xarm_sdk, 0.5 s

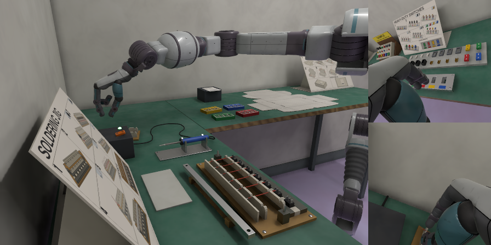R 634 -942 925, 14 -10 -99, 64 -75 17, 2, tips 22 42 153, 24 75 155, 9 54 93. L 718 -22 1034, 0 0 -100, -100 0 0, 119, tips 22 14 152, 30 -130 154, 6 -130 154. Camera 1232 -228 1174, -80 -50 -32, -52 85 -3
right.set_servo_cartesian([634.0, -941.9, 924.9, 170.5, -2.2, 40.7])
right.set_gripper_position(14)
right.move_thumb(21.6, 42.0, 153.0)
right.move_index(23.8, 74.5, 155.1)
right.move_middle(8.5, 54.3, 92.7)
left.set_servo_cartesian([718.1, -22.4, 1033.5, -180.0, 0.0, -90.0])
left.set_gripper_position(850)
left.move_thumb(21.5, 13.5, 151.9)
left.move_index(29.9, -129.7, 153.6)
left.move_middle(5.8, -130.2, 154.5)

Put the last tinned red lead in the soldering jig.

right.set_servo_cartesian([629.2, -1030.8, 896.3, 170.2, -1.9, 27.9])
right.set_gripper_position(16)
right.move_thumb(21.8, 41.8, 153.0)
right.move_index(23.6, 74.6, 155.0)
right.move_middle(8.5, 54.3, 92.0)
left.set_servo_cartesian([718.1, -22.6, 1033.3, -180.0, 0.1, -90.0])
